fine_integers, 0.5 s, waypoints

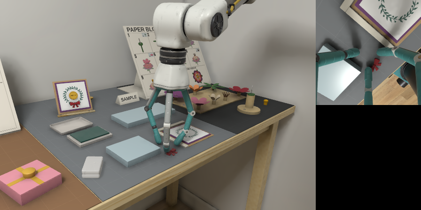R 426 -33 17, 0 0 -100, -99 -11 0, 37, tips 0 -25 200, 21 12 199, -21 12 199. Base. Camera 44 435 329, 63 -70 -33, -73 -68 4
42631,-3267,1672,-23378,20959,73,3711,0,-2531,19957,2149,1221,19931,-2147,1249,19928,0,0,0

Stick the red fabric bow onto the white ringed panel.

42482,-3216,3006,-23382,20964,73,4357,0,-2812,19952,2453,1389,19925,-2454,1417,19922,3,1,0
